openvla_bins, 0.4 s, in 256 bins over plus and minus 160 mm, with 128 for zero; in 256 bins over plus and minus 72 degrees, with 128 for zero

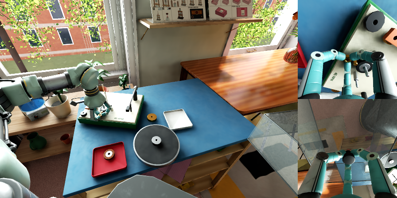R 456 107 237, 0 79 62, -91 -25 32, 15, tips 0 -13 144, 14 10 144, -13 10 145. L -249 90 672, 1 79 62, -77 -39 50, 13, tips 0 14 132, 12 -7 132, -13 -7 132. Base. Head 24 38. Camera 533, 0 -79 -62

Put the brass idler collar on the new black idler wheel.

128 128 128 128 128 128 74 128 128 129 128 128 128 128 128 128 131 85 121 128 135 133 0 128 128 128 128 128 128 128 128 128 128 128 128 128 128
